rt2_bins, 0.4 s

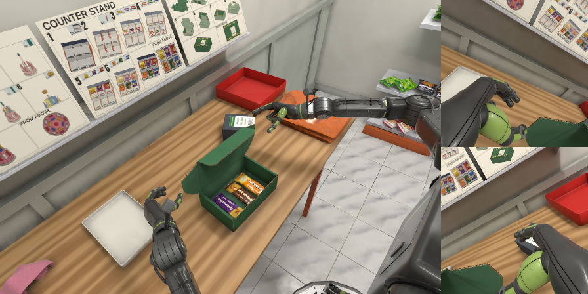R 631 -223 187, 37 82 -43, 91 -41 0, 96, tips 16 -12 123, 24 106 124, 6 106 125, -10 40 66, -21 39 60. L 629 232 188, 38 -82 -43, -91 -42 0, 40, tips 15 -19 124, 24 -74 125, 6 -74 125, -10 -40 66, -21 -39 59. Base. Camera 182 427 816, 53 -49 -70, -72 -69 -6

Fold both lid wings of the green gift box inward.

0 127 135 128 130 127 129 43 128 141 130 128 118 128 128 120 128 128 128 128 128 128 128 127 122 128 126 127 128 137 128 130 128 128 127 128 128 125 128 128 128 128 128 128 128 128 128 128
